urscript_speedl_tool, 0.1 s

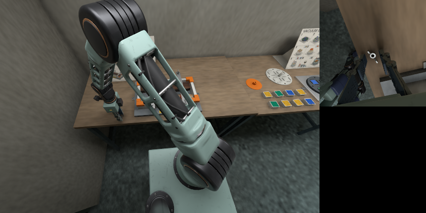R -251 680 357, 1 100 -1, -6 1 100, 37. Base. Head -5 58. Camera 1552, 0 85 53, 100 0 0

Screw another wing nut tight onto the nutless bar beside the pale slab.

speedl(in_tool([-0.001, -0.001, 0.005, 0.00, 0.00, 0.00]), a=5)
rq_move(186)
set_base([0.000, 0.000, 0.00])
set_head([0.00, 0.00])
